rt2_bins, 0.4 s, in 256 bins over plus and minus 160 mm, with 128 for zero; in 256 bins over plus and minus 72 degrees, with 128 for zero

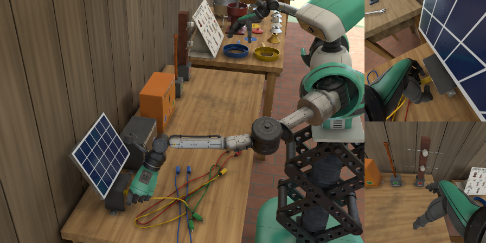R 425 -402 1083, 19 39 -90, 91 -42 0, 96, tips 15 -12 123, 21 106 124, 4 106 125, -13 107 122, -28 104 102. L 662 550 857, 34 -25 -91, -9 -97 24, 17, tips 17 -23 107, 17 -68 108, 6 -43 69, -10 -40 60, -22 -41 54. Base. Camera 278 1527 1807, 18 -83 -53, -98 -22 0

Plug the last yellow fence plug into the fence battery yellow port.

0 128 128 128 128 128 128 0 128 128 128 128 128 128 128 128 128 128 128 128 128 128 128 112 132 142 128 128 128 213 128 125 128 128 128 128 128 127 130 128 128 129 128 129 130 128 128 128
